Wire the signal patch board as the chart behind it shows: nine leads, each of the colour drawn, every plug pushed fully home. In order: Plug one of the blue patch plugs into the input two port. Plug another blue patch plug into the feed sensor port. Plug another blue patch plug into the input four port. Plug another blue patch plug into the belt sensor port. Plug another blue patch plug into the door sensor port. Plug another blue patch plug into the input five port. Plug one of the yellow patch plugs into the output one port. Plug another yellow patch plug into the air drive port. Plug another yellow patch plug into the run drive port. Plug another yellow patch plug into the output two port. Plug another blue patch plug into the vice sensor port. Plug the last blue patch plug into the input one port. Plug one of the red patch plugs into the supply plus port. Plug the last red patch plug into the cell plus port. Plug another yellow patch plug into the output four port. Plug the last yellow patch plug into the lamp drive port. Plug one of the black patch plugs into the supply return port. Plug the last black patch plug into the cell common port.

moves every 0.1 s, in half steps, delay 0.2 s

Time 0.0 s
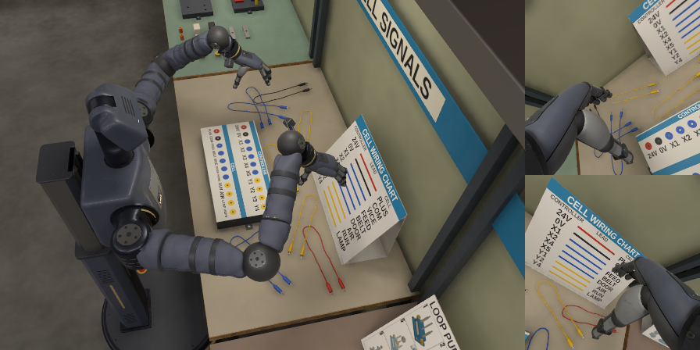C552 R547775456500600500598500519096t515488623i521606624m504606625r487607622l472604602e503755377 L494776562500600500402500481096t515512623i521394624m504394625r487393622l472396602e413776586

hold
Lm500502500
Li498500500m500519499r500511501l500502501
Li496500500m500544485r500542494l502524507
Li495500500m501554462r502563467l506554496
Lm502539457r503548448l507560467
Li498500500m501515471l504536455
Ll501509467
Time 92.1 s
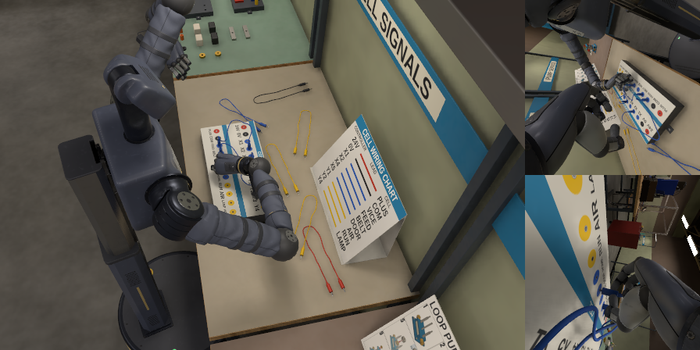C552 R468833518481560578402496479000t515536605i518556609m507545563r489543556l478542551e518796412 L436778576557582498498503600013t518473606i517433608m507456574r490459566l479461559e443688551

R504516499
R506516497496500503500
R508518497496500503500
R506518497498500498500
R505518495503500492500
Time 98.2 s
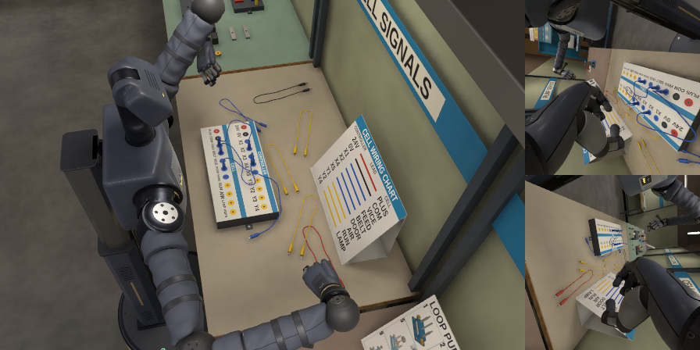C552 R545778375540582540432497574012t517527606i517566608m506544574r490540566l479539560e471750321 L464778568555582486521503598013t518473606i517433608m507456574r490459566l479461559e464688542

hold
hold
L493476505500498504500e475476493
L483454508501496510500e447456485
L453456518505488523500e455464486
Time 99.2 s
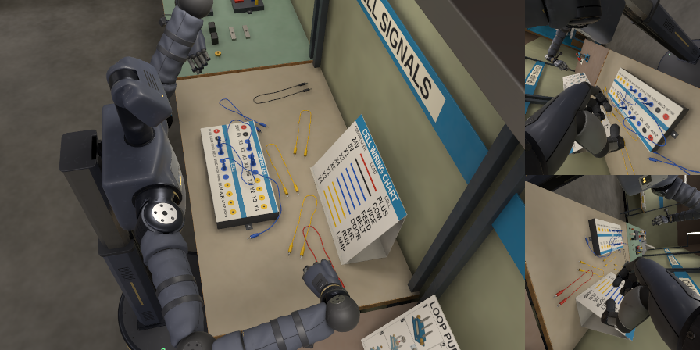C552 R545777375540582540432497574012t517527606i517566608m506544574r490540566l479539560e471750321 L445767575529596498504501600013t518473606i517433608m507456574r490459566l479461559e459683539

L411446517512470550500
L414442512512470548500e519514496
L421436506512470548500e517512496
L425432501512470548500
L430426495512470546500e530528506
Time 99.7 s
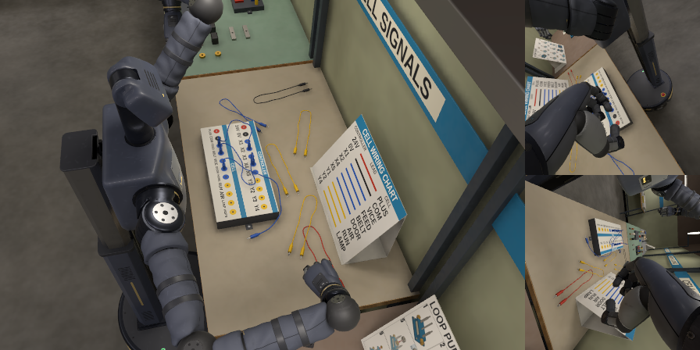C552 R545778375540582540432497574012t517527606i517566608m506544574r490540566l479539560e471750321 L420753581483598510477487596013t518473606i517433608m507456574r490459566l479461559e465686537

L434422492512468546500e529530510
L441418485514468546500
L448416479516468546500
L455414474517468544500
L461412471517468544500
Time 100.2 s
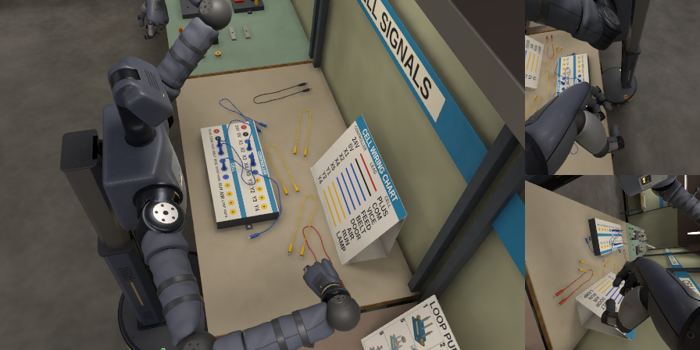C552 R545778375540582540432497574012t517527606i517566608m506544574r490540566l479539560e471750321 L400731579441580510461461583013t518473606i517433608m507456574r490459566l479461559e471692539

L470410466517468544500
L477410461519468543500e514516502
L485412456519466543500e514514500
L492412451521466543500e515520506
L501412446521468543500e517538524
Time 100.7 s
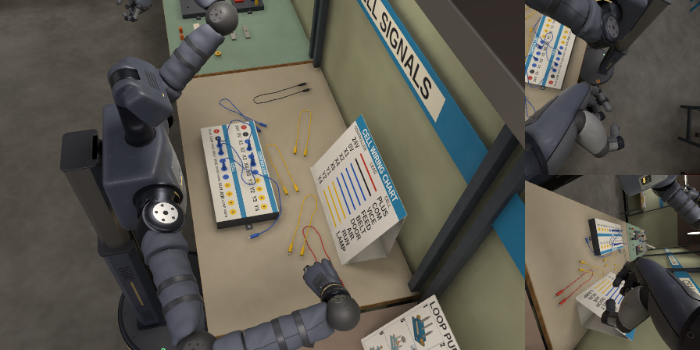C552 R545778375540582540432497574012t517527606i517566608m506544574r490540566l479539560e471750321 L390705569413549498460432561013t518473606i517433608m507456574r490459566l479461559e475697540

L509414443521468541500e513538528
L517418442523468541500e510526515
L522422438523468541500e509516507
L528426433525468541500
L535430430525468539500
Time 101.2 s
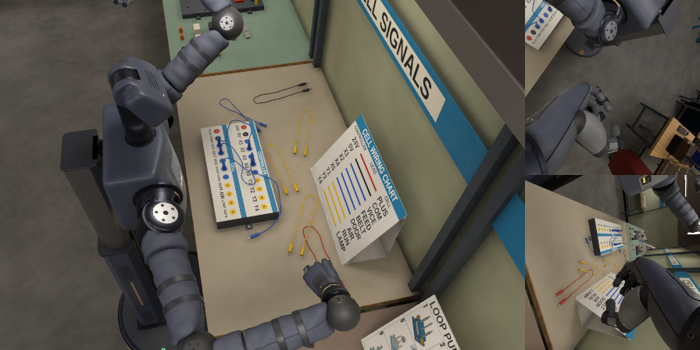C552 R545778376540583540432497574012t517527606i517566608m506544574r490540566l479539560e471750321 L392680553404515477477408533013t518473606i517433608m507456574r490459566l479461559e478704544

L543436427525468539500
L549440427527468540500
L555448426527470540500
L560454423527470540500
L566462421530470538500
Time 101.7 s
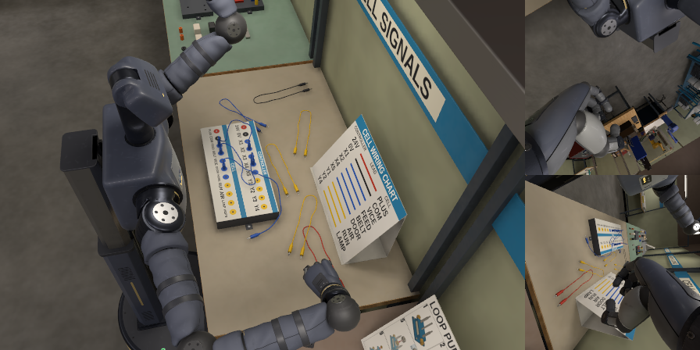C552 R545778375540582540432497574012t517527606i517566608m506544574r490540566l479539560e471750321 L404661532414491449508400505013t518473606i517433608m507456574r490459566l479461559e480708545

L570468422530470538500e511514495
L574476422530470538500
L572484426530472536500
L546494455517484522500
L514498486505494507500
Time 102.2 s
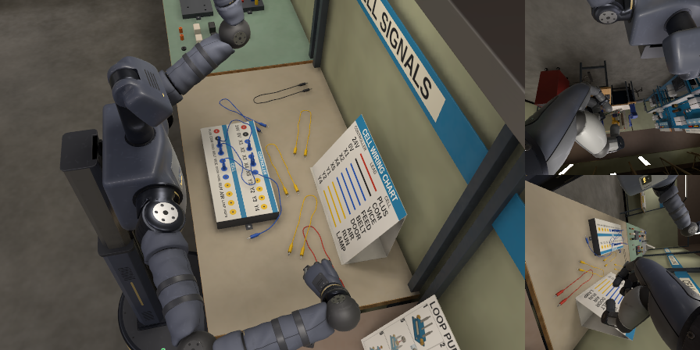C552 R545778375540582540432497574012t517527606i517566608m506544574r490540566l479539560e471750321 L423652509437482424544411485013t518473606i517433608m507456574r490459566l479461559e483711544

hold
L496500503
hold
hold
L536500466514488516500
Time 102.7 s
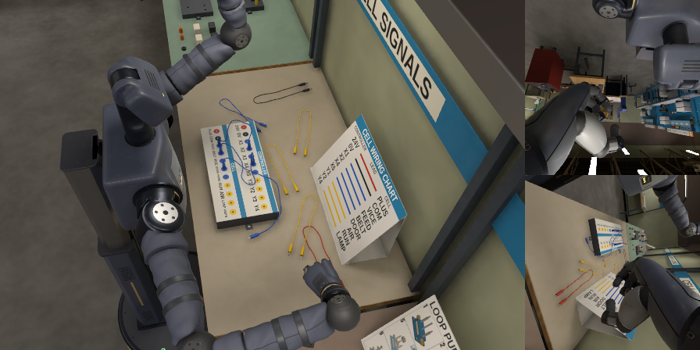C552 R545777375540582540432497574012t517527606i517566608m506544574r490540566l479539560e471750321 L427651505442482420550415483013t518473606i517433608m507456574r490459566l479461559e483712544

L571502432528476532500
L586510422534474538500
L588518422534474538500
L586528426534474536500
L585536428534472534500
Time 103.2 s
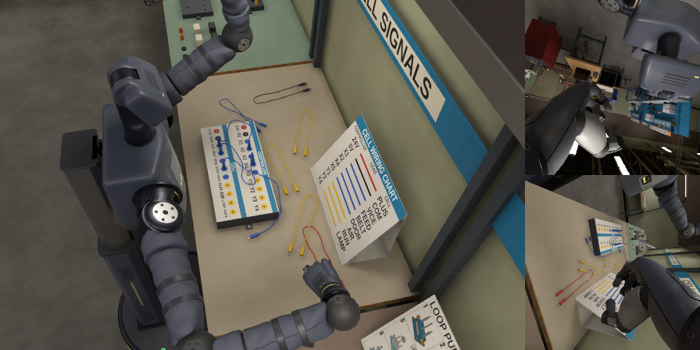C552 R545778375540582540432497574012t517527606i517566608m506544574r490540566l479539560e471750321 L443653491459489409571433476013t518473606i517433608m507456574r490459566l479461559e485715543

L585544432536472535500
L583552434536474537500
L582560436536474535500
L580568437538474535500
L578576441538474535500
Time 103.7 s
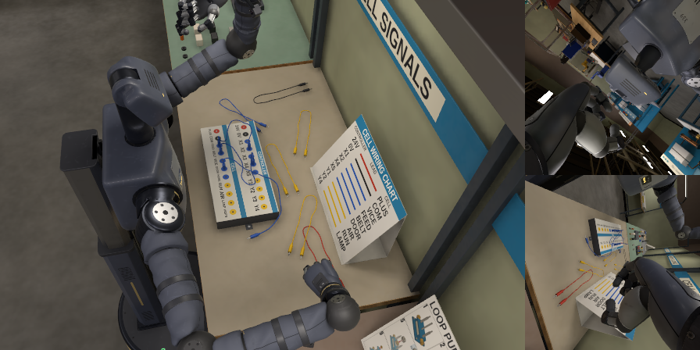C552 R545778375540582540432497574012t517527606i517566608m506544574r490540566l479539560e471750321 L467666471483511402593469480013t518473606i517433608m507456574r490459566l479461559e488720542

L573584445538476533500
L569590450537476531500
L564594454539476531500e511528491
L559600459539476531500
L555606462539476531500
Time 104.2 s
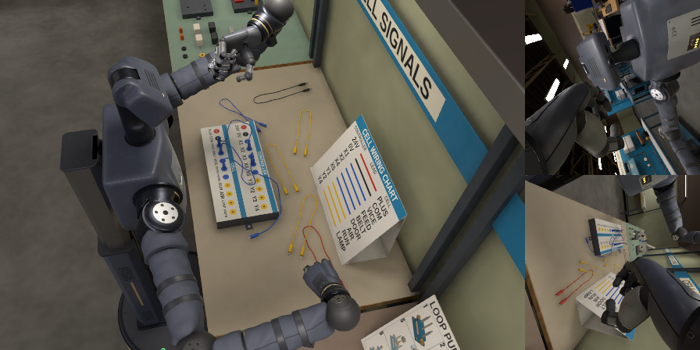C552 R545778375540582540432497574012t517527606i517566608m506544574r490540566l479539560e471750321 L488690456496543410600505498013t518473606i517433608m507456574r490459566l479461559e491727540

L548610468539478529500
L542612473539478527500
L537616476541478527500
L533620480541480527500
L526622485539480525500
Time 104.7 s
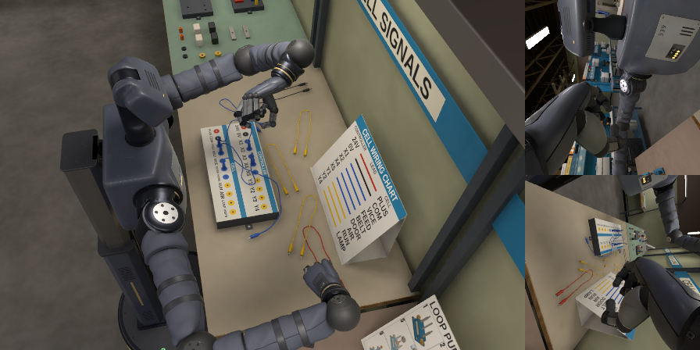C552 R545778375540582540432497574012t517527606i517566608m506544574r490540566l479539560e471750321 L502721447497573432593528525013t518473606i517433608m507456574r490459566l479461559e493734538

L521622491539480523500
L515624496539480523500
L510626501540482521500
L503626504542482521500
L499626508542482519500
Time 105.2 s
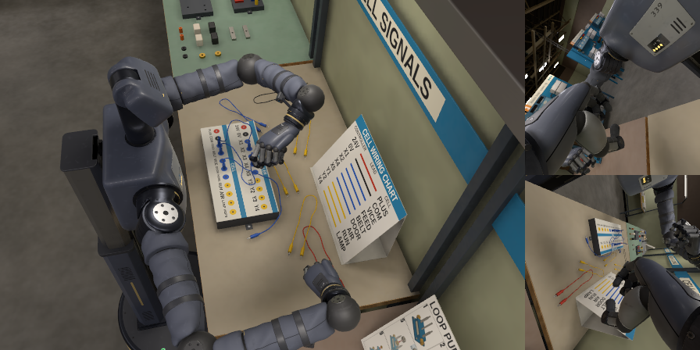C552 R545778375540582540432497574012t517527606i517566608m506544574r490540566l479539560e471750321 L507756445487592462577533554013t518473606i517433608m507456574r490459566l479461559e495741537

L495626511540484517500
L488626517540484517500
L483624520540484517500
L481622524540486515500
L479612526537488513500
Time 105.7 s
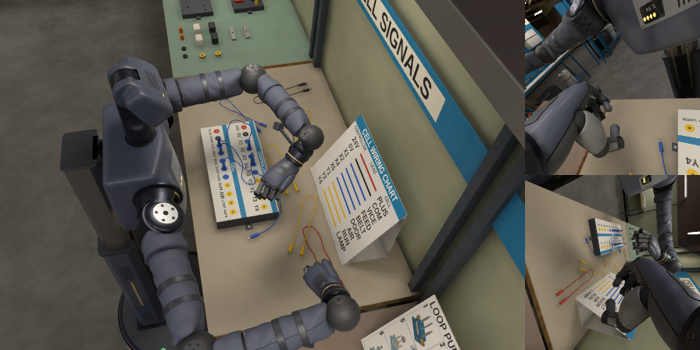C552 R545778375540582540432497574012t517527606i517566608m506544574r490540566l479539560e471750321 L505791449472596497562521576013t518473606i517433608m507456574r490459566l479461559e496750534

L479600526533490510500
L483584520525494507500
L486564514518496504500
L491534507
L498510502
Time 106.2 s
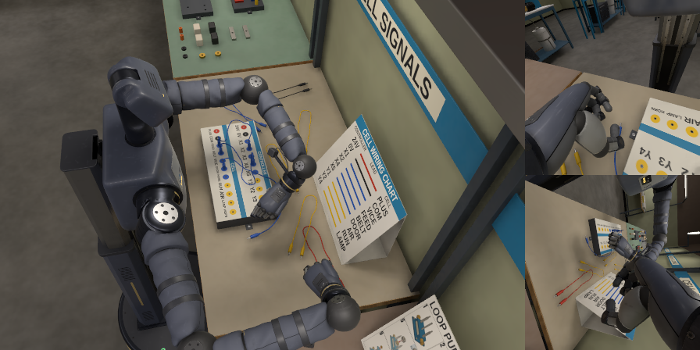C552 R545778375540582540432497574012t517527606i517566608m506544574r490540566l479539560e471750321 L500819457462590522553502585013t518473606i517433608m507456574r490459566l479461559e497757530

L500500500500500498500
hold
L500502500
L500518496500496500500
L499534492500492500500
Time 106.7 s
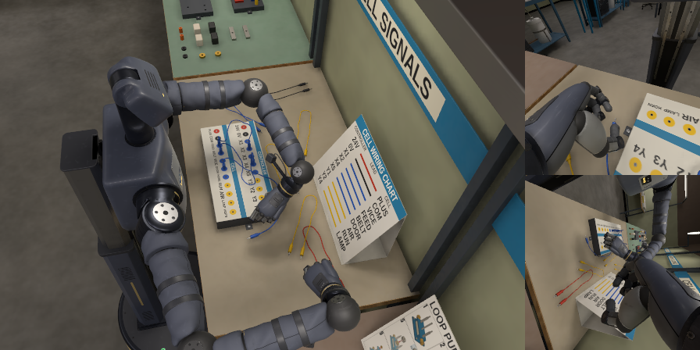C552 R545778375540582540432497574012t517527606i517566608m506544574r490540566l479539560e471750321 L499822457462589524553500585013t518473606i517433608m507456574r490459566l479461559e497758530

L497548488500488500500
L498556486500484500500
L498562486500482500500
L499562488500478500500
L499558490498474498500
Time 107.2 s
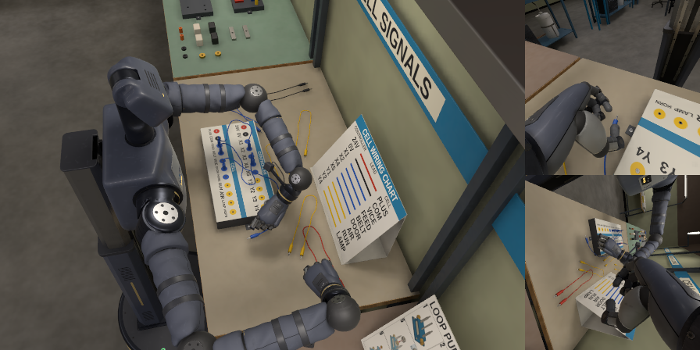C552 R545778375540582540432497574012t517527606i517566608m506544574r490540566l479539560e471750321 L499833454459589520543500590013t518473606i517433608m507456574r490459566l479461559e495765529

L499554494498474498500
L499548496500480500500
L500540496500488500500
L500530496
L498522498
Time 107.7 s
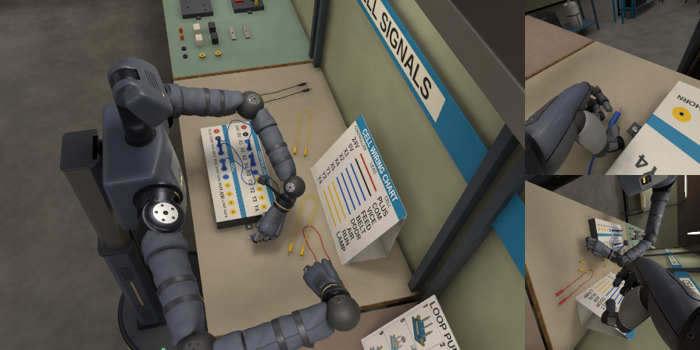C552 R545778375540582540432497574012t517527606i517566608m506544574r490540566l479539560e471750321 L498848452456589511524500597013t518473606i517433608m507456574r490459566l479461559e493774530

L500512500
hold
Lt499499500
hold
Lt499496500i500504500
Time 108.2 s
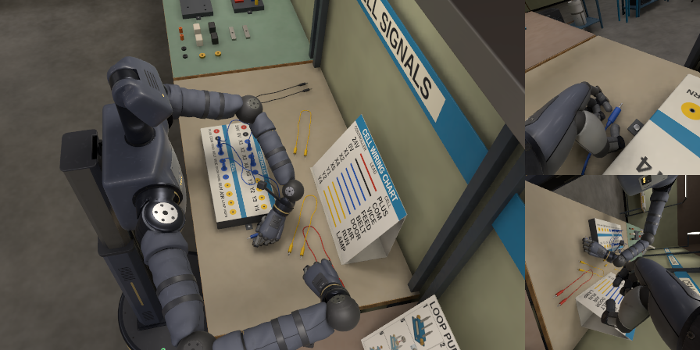C552 R545778375540582540432497574012t517527606i517566608m506544574r490540566l479539560e471750321 L498851451456589511523500597013t518473606i518434607m507456574r490459566l479461559e492775529

Lt499495501
Li500504501
Li500504501
Lt499498500i500505500
Lt499498500i501505500
Li500502500
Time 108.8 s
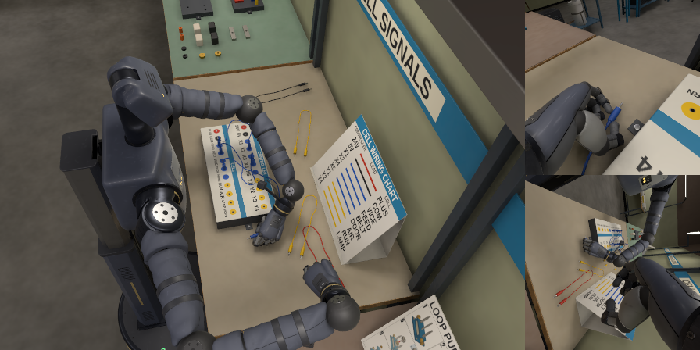C552 R545778375540582540432497574012t517527606i517566608m506544574r490540566l479539560e471750321 L499851451456589510523500597006t518469607i518438608m507456574r490459566l479461559e492775529

Lt500495497i501505497m500500499r500500499l500500499
Lt500487493i502511493m500500497r500500497l500500497
Lt501483490i503515490
Lt502486493i503513492m500500497r500500497l501500497
Lt502485493i503515492m500500497r500500497
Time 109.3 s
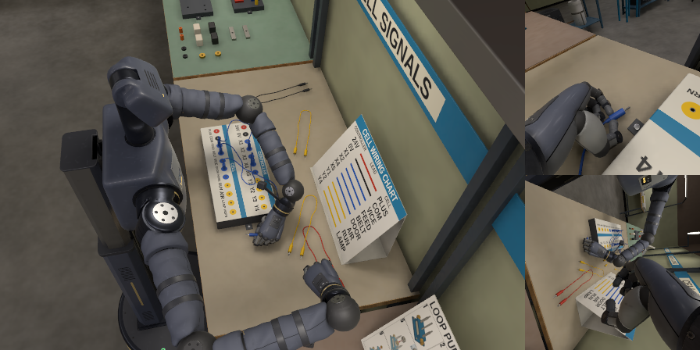C552 R545778375540582540432497574012t517527606i517566608m506544574r490540566l479539560e471750321 L498852451456589511523500597000t518465604i519443606m507456572r490459564l479460557e492775529

Li503516492m500500497r500500497l500500498
Lm500500497r500500497l500500498
Lm500500497l500500498
L498498504t503485492m500500497r500499497l500499498
L498474504
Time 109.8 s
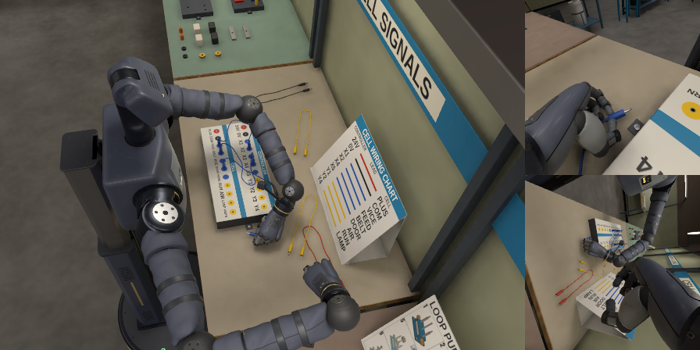C552 R545778375540582540432497574012t517527606i517566608m506544574r490540566l479539560e471750321 L499852451456589510523500597000t517464605i519444607m507456567r490460560l479460554e492775529

L500442504t503488494i503513492m500500497l500499498
L501410508t502492496i502509495r499499498
L500394516498502498500t501496498i501505497m500499498l500499499
L498386530491510491500t501495497i501506496l500499499
L497388544484520484500t501492496i501508495r500499499
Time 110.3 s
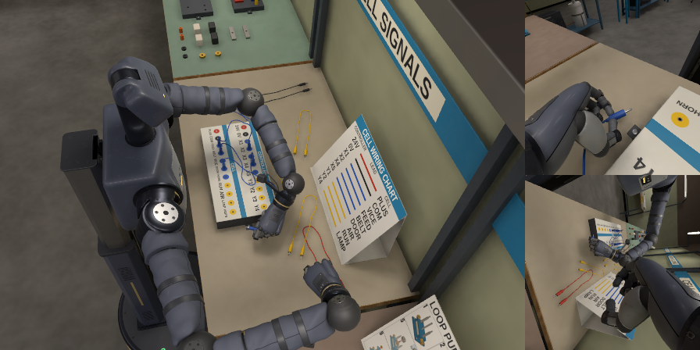C552 R545778375540582540432497573012t517527606i517566608m506544574r490540566l479539560e471750321 L499837452456589510523500597000t518465605i519444607m507456563r490458556l478459551e494764536

L497408554478526479500t502491496i502509495
L496432562475528477500t502489495i502510494r500499500
L496452564473530476500t502488494i503512493
L496466564473532474500t502486493i503513491
L496478564473530474500t502487493
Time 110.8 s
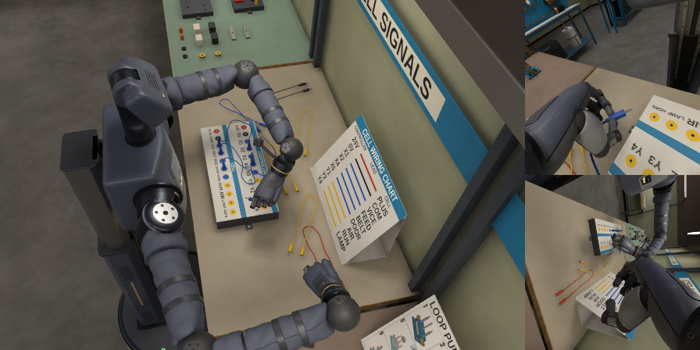C552 R545778375540582540432497573012t517527606i517566608m506544574r490540566l479539560e471750321 L499813466475597500544511589000t518464605i519444607m507455563r490457556l478458550e486754555

L496486564475530475500t502485493i503515491
L496492562475530475500
L498498562475530475500
L498504562473532474500t502487494i502513492
L498508562473532474500t502489495i502511493
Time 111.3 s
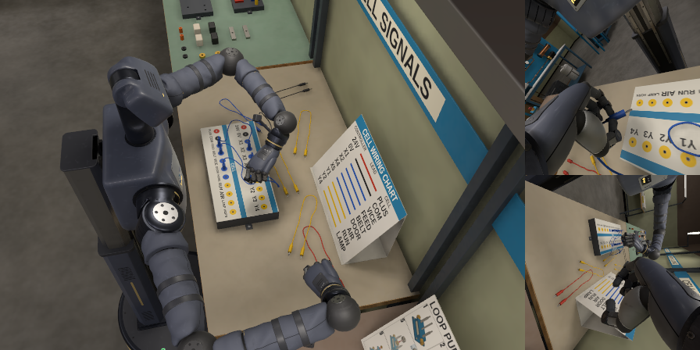C552 R545778375540582540432497573012t517527606i517566608m506544574r490540566l479539560e471750321 L499808482497598479571517569000t518464606i519444608m507455563r490457556l478458550e472756570

L499514560475530475500t502493497i501508495
L499520560475530475500t502494498i501507496
L501530559473530474500
L501540555473530474500
L500552548477528475500
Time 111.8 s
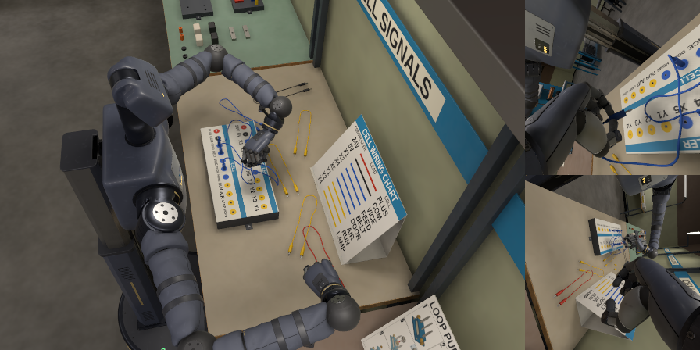C552 R545778375540582540432497573012t517527606i517566608m506544574r490540566l479539560e471750321 L499811498511588454590511541001t518465606i519444608m507455563r490457556l478458550e458762579

L499562538480524479500t502493497
L499560524488514486500
L501548510
L501530504500502498500
L500518502
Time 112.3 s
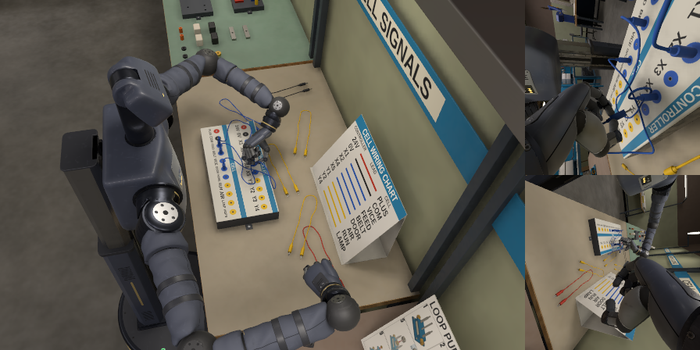C552 R545778375540582540432497574012t517527606i517566608m506544574r490540566l479539560e471750321 L499826508514575436598500522001t519465606i519444608m507455563r490457556l478458550e453769580

L500508500
L500504500
hold
hold
hold
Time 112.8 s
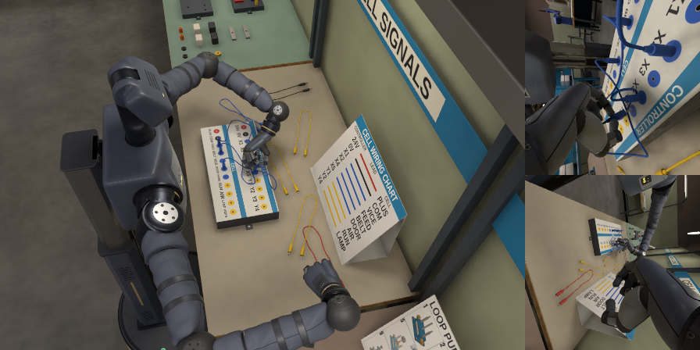C552 R545778375540582540432497574012t517527606i517566608m506544574r490540566l479539560e471750321 L499829508514576436598500521001t519465606i519444608m507455563r490457556l478458550e454770579

L501500494
L503502492
L503502492
L501504494
L499504496
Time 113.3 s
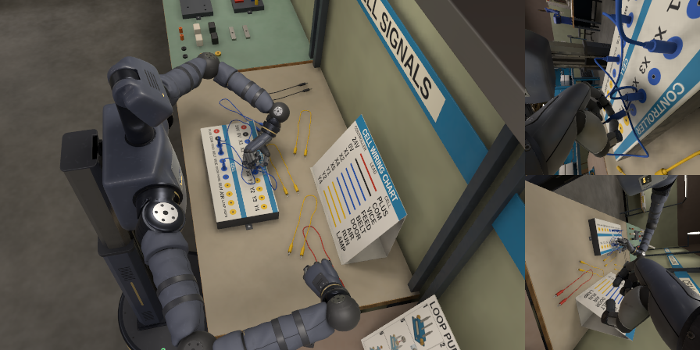C552 R545778375540582540432497574012t517527606i517566608m506544574r490540566l479539560e471750321 L500830507514576436598500521001t519465606i519444608m507455563r490457556l478458550e454770579

L497504496
L497504494
L497504492
L497506492
L499506494
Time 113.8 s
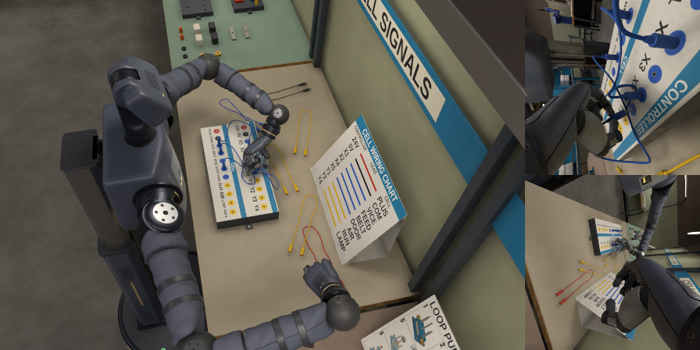C552 R545778375540582540432497574012t517527606i517566608m506544574r490540566l479539560e471750321 L499831505514576436598500521001t519465606i519444608m507455563r490457556l478458550e455771578

L502504498
L503504504498500500500
L501502508486500498500
L497500510476500495500
L495498511473500493500t501492496
